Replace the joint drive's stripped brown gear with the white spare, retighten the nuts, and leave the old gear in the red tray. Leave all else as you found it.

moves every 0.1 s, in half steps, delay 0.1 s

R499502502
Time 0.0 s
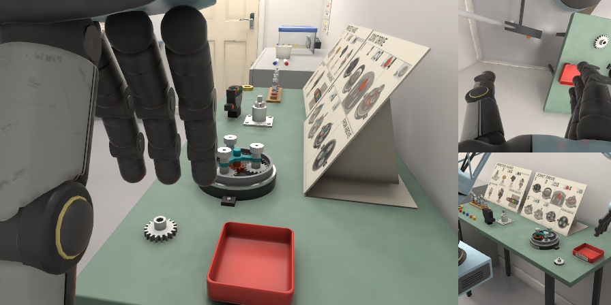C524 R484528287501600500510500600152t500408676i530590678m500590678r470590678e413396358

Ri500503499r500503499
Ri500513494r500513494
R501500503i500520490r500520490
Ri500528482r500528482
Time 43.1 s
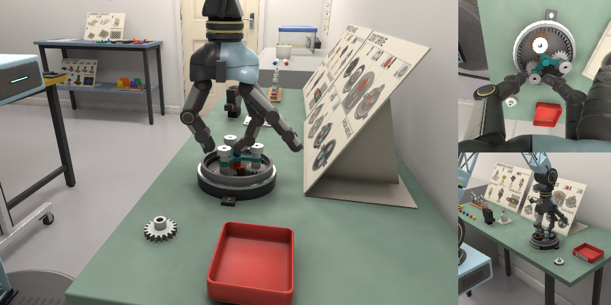C524 R498554386501600501598500483032t500471675i530621660m500526678r470624657e426397402

R499504502498580499500
R499504502498580499500
R499502502497580501500i500504496
R502502504499582502500
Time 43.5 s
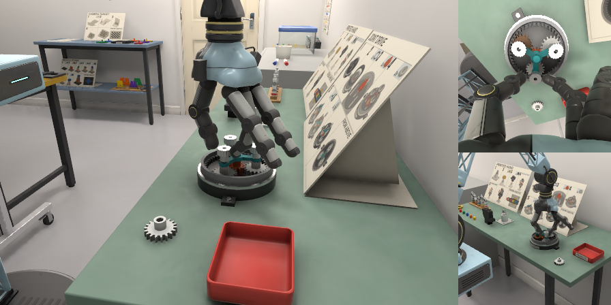C524 R498555386501600500571500429032t500471675i530622660m500526678r470624657e426398410

R502502504500582500500
R499502502498580499500
R499502502497580501500
R501502503497582501500
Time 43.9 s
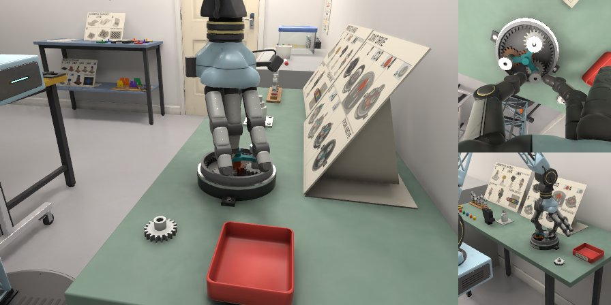C524 R498554386500600500510500401032t500471675i530622659m500526678r470624657e427401421

R502502501498582499500
R499502502500580500500
R499502502500580500500
R501504503497582501500
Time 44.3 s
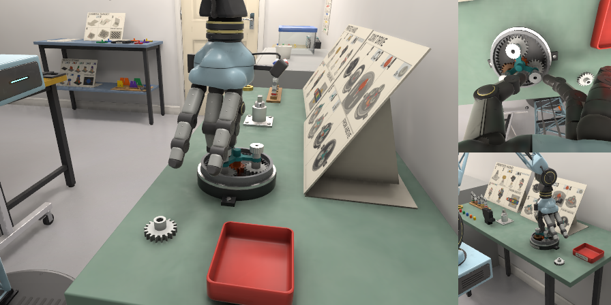C524 R498554386500600500451501413032t500471675i530622660m500526678r470624657e427403429

R498504503497582501500
R501506503498580499500
R500508500500574500500
R501506503499548502500
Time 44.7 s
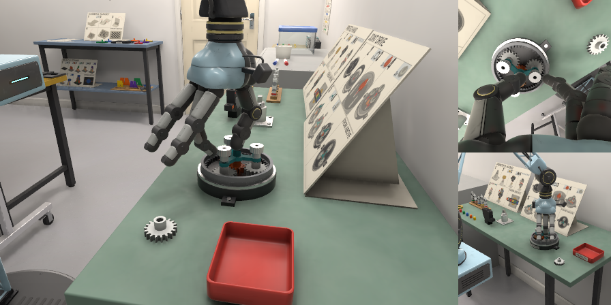C524 R498555386500600500414500450032t500471675i530622660m500526678r470624657e428407436

R501504503
hold
hold
Rt500500501i500503497m500499501
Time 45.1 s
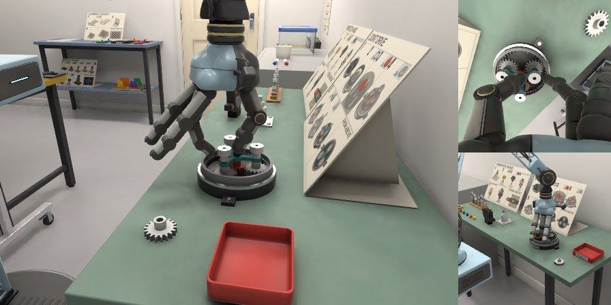C524 R498555386500600500405500469032t500471675i530622660m500526678r470624657e429409439

R501502503500498500500t500504501m500496501
R501502503500494500500
R501502503500488500500t500505500m500494500
R501502503500462500500t500504499i500503497m500493498
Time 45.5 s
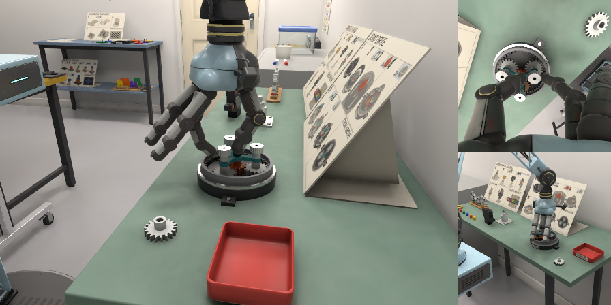C524 R498555386500600500406500466026t500474676i530621660m500523679r470624657e429409438

R499502502500434500500t500515494i500501499m500477490r500495504e504480449
R500502500500420500500t500523490i500497503m500464482r500493506
R501500503500418500500t500526488i500494505m500461479r500492506
R503498502503418499500i500492506r500492506
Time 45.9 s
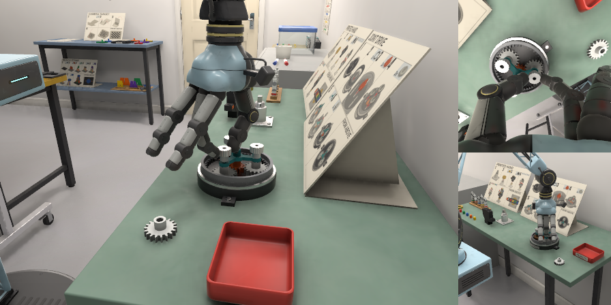C524 R498556386500600499432499427019t500478675i530619662m500520677r470620661e428405431

R502498504503418499500i500492506r500492506
R502498504500418500500i500494504r500492505
R502498504500418500500t500523490i500495503m500462481r500492505
R502498504503418499500i500496502r500492505
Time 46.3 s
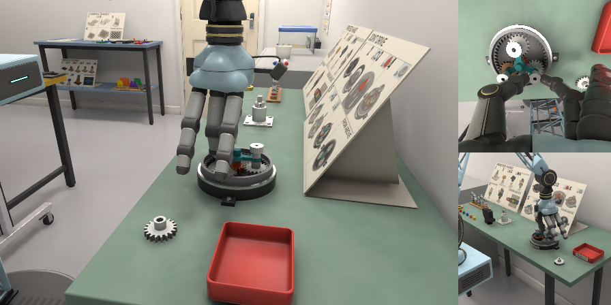C524 R497556386500600499479499402018t500479675i530611668m500520677r470612667e428402424

R502498504503420499500i500495503r500492505
R503498506502420501500t500522490i500494504m500463481r500492504
R503498506502418501500i500493504m500464482r500492504
R503498506503418499500t500521491i500496502r500493504
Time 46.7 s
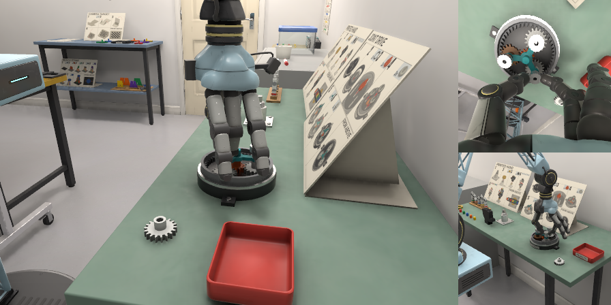C524 R497556386500600500545500411018t500479675i530604673m500520677r470601673e427399413

R503498506503418499500e496490447
R503498506500418500500i500499500m500465483
R502498508500418500500t500521491i500498501
R500498507502418501500t500520491i500497501m500466483r500499500
